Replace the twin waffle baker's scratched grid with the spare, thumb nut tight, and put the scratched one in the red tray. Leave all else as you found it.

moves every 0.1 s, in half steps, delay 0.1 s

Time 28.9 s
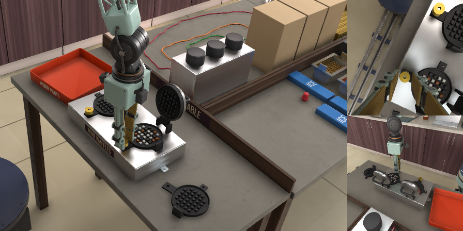C539 R486752527500600500554500584037e442559542

R500500500500580500500
R498498501500580500500
R500500500500580500500
R500500500500580500500
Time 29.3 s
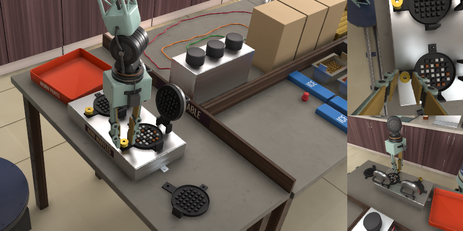C539 R486752527500600500592500539037e442559542

R500500500500580500500
R500500500500580500500
R500500500500580500500
R500500500500580500500
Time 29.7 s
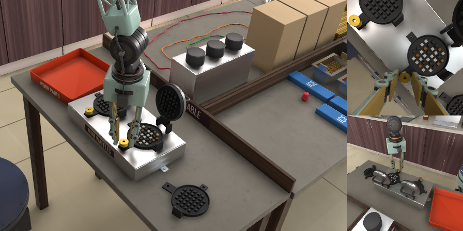C539 R486752527500600500598500478037e442559542

R500500500500578500500
R500500500500578500500
R500500500500580500500
R500500500500580500500
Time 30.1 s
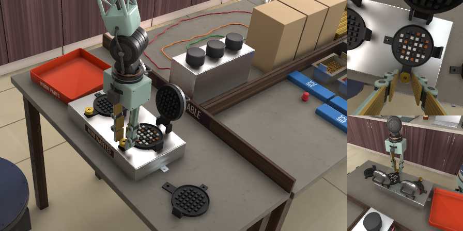C539 R486752527500600500568500426037e442559542

R500500500500580500500
R500500500500580500500
R500500500500580500500
R500500500500580500500
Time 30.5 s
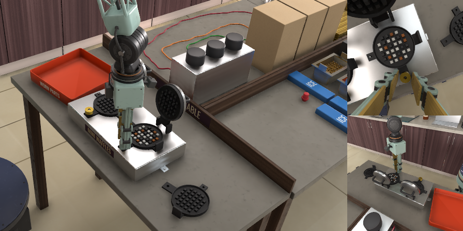C539 R486752527500600500513500401037e442559542

R500500500500580500500
R500500500500580500500
R500500500500580500500
R500500500500580500500
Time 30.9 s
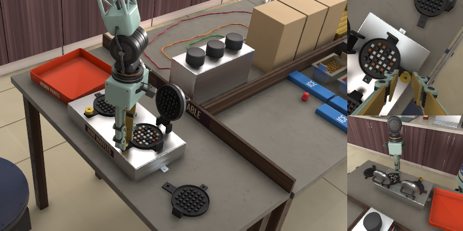C539 R486752527500600500453500412037e442559542

R500500500500580500500
R500500500500578500500
R500500500500580500500
R500500500500580500500
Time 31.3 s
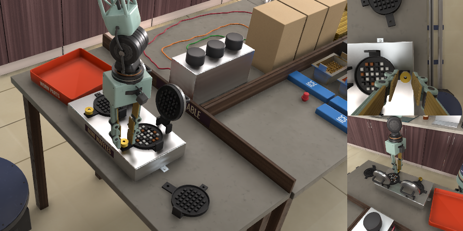C539 R486752527500600500411500455037e442559542

R500500500500580500500
R500500500500580500500
R500500500500580500500
R500500500500578500500
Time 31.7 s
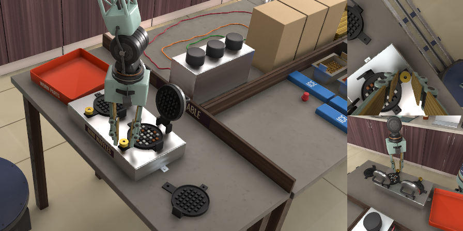C539 R486752527500600500401500514037e442559542

R500500500500580500500
R500500500500580500500
R500500500500580500500
R500500500500580500500
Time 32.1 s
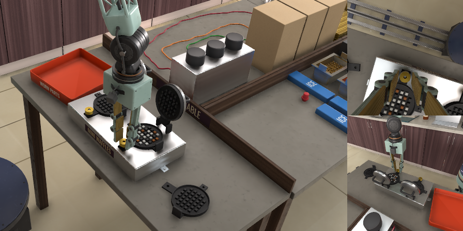C539 R486752527499600500427500569037e442559542

R500500500500580500500
R500500500499580498500
R500500500499580498500
R500500500500568500463
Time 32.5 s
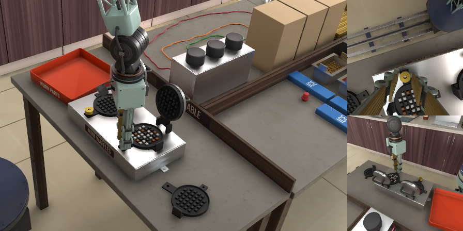C539 R486752527500600500480500598037e442559542

R500500500500538500500
hold
R500500500500500500500
hold
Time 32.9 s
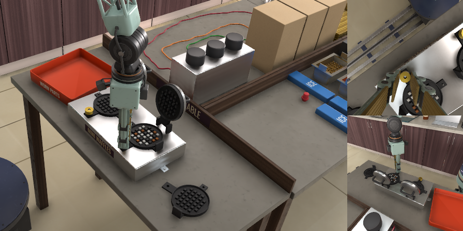C539 R486752527500600500505500600028e442559542

hold
hold
hold
R498500501500466500500
R498500501500432500500
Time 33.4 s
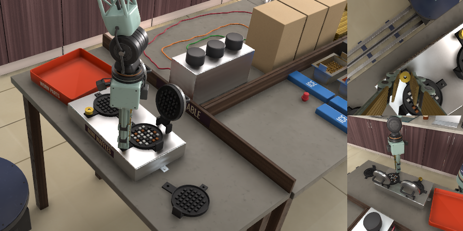C539 R486752527500600500505500600027e442559542

R500500500501420502500
R500500500501420502500
R500500500500420500500
R500498500502420499500
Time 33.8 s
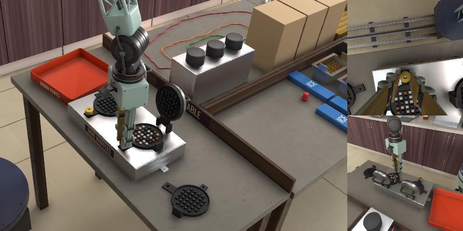C539 R486752527499600500451500587027e442559542

R500498500500420500500
R500498500498420501500
R500498500500420500500
R500498500502420499500
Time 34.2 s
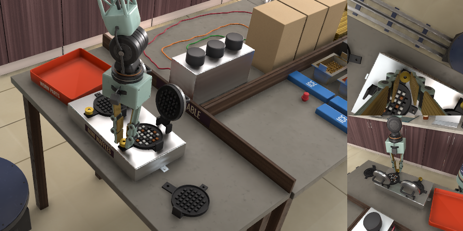C539 R486752527500600499410500543027e442559542

R500498500500420500500
R500498500498420501500
R500498500500420500500
R500498500501420502500
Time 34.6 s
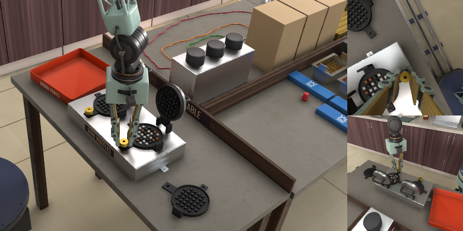C539 R486752527500600499401500483026e442559542

R500498500498420501500
R500498500500420500500
R502498499500420500500
R500498500500420500500
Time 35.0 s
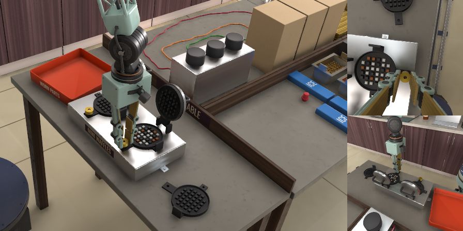C539 R486752527500600500429500429026e441559542

R502498499500420500500
R502498499500420500500
R501498502499420498500
R500496500499420498500
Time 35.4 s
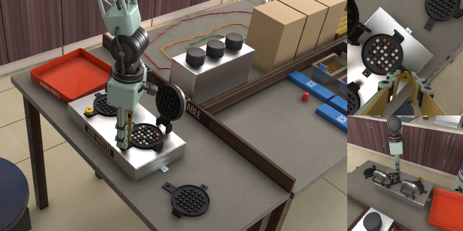C539 R486752527499600500483500402026e442559541

R501496502500420500500
R503496501500420500500
R501496502499420498500
R500496500500420500500
